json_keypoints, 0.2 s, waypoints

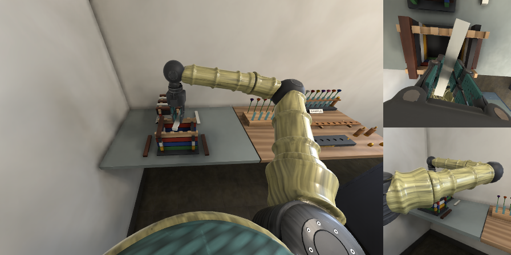R 642 -214 222, 1 -1 -100, -59 -81 0, 23. Base. Head -26 41. Camera 126 -38 624, 68 -33 -66, -44 -90 0
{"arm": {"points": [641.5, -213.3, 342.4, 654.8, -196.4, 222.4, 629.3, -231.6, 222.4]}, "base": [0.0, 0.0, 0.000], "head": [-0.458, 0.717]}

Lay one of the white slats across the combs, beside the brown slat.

{"arm": {"points": [664.0, -178.5, 330.5, 672.9, -163.2, 210.5, 656.1, -194.8, 210.5]}}
